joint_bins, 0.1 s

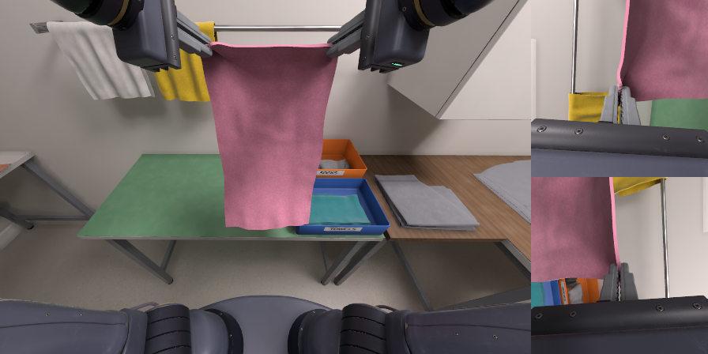R joints -65 -5 -11 68 -38 74 -62, 396 -112 571, 82 33 -47, 50 -1 87, 3. L joints -67 -4 -13 67 -37 73 -63, 399 101 571, 81 -34 -47, -50 1 -87, 4. Torso joints 387. Base. Head 0 45. Camera 52 0 623, 71 0 -71, 0 -100 0

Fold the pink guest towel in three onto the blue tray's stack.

128 128 128 128 128 128 128 1 128 128 128 128 128 128 128 0 128 128 128 128 128 128
